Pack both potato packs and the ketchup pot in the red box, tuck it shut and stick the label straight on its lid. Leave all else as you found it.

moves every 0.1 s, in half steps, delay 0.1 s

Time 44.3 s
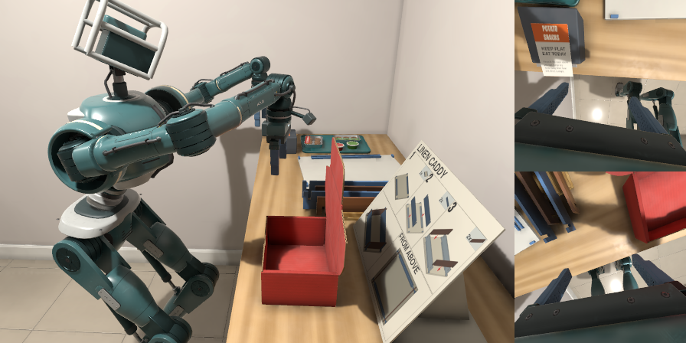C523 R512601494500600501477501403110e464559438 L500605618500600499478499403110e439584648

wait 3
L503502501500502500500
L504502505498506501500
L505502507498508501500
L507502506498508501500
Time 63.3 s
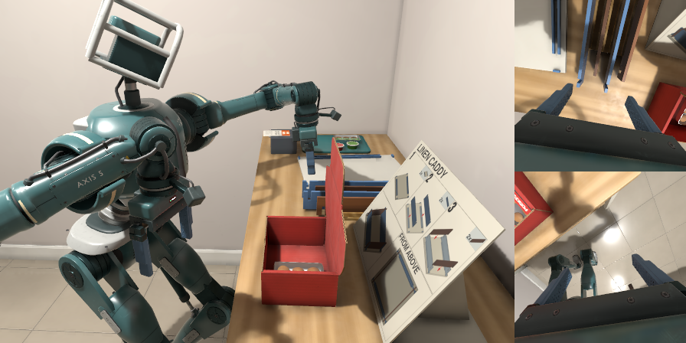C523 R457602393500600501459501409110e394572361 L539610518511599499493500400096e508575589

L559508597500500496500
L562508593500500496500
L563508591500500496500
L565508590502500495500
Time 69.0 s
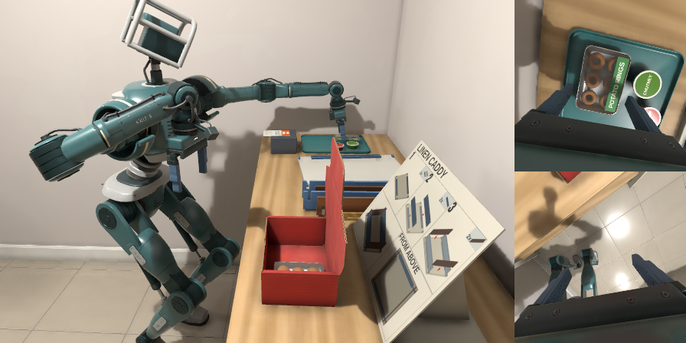C523 R454602471500600501460501408110e392571438 L592640665521598499493500400096e506586664

hold
hold
L500500500500500500479
hold
hold
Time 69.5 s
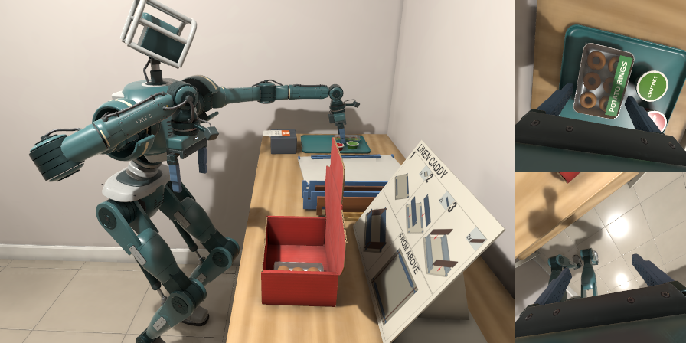C523 R454602471500600501460501408110e392571438 L592642665521598499493500400091e506587664

hold
hold
hold
L500500500500500500493
L500500500500500500504
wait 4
L500472500
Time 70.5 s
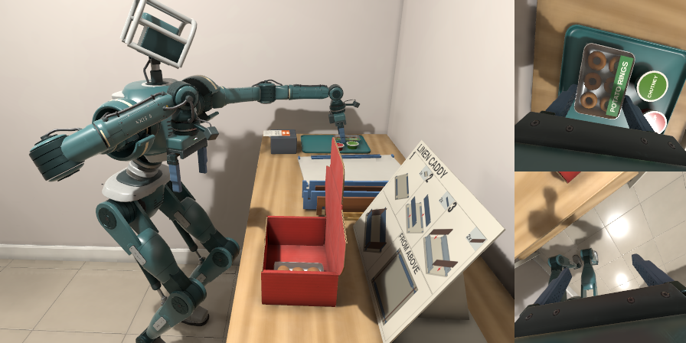C523 R454602471500600501460501408110e392571438 L592642665521598499493500400080e506587664

L498442496
L487430475
L476438449
L464454426e480482528
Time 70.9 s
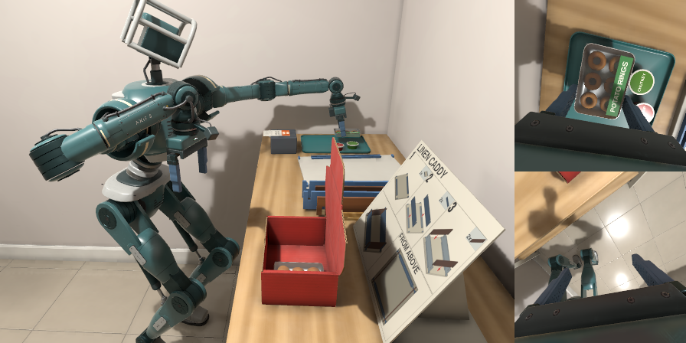C523 R454602471500600501460501408110e392571438 L590630661521598499493500400080e504583667

L458466412
L453476405498498501500
L452482403
L454486402
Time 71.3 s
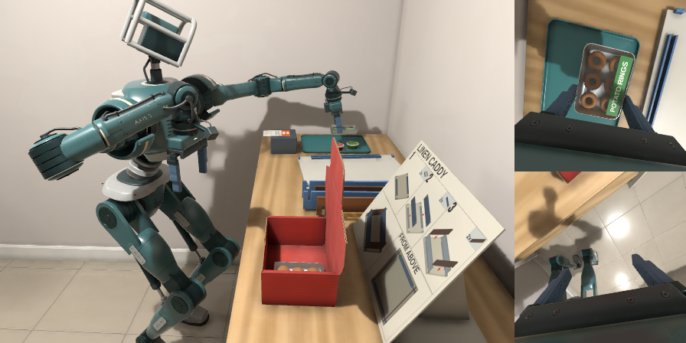C523 R454602471500600501460501408110e392571438 L581623642521598499494500400080e501581671

L454486402
Re498500501 L453488401e510492489
L453488401499500498500
L453488401
